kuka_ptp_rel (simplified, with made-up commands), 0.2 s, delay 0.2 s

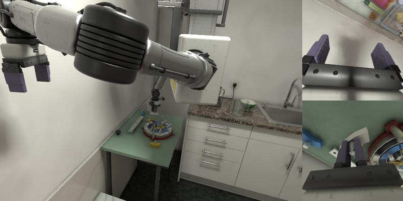R joints -13 84 -56 87 80 -22 -42, 162 -627 917, 0 -1 -100, -75 66 -1, 13. L joints 114 57 -101 95 104 -98 38, 525 358 1427, 0 0 -100, 0 100 0, 94. Torso joints 604. Base. Camera 183 814 1572, 1 -93 -36, -100 -3 6

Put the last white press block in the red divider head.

R: PTP_REL {A1 -0.65, A2 -1.02, A3 -0.41, A4 5.55, A5 -13.34, A6 -3.38, A7 7.56}
R: GRIP(0.0)
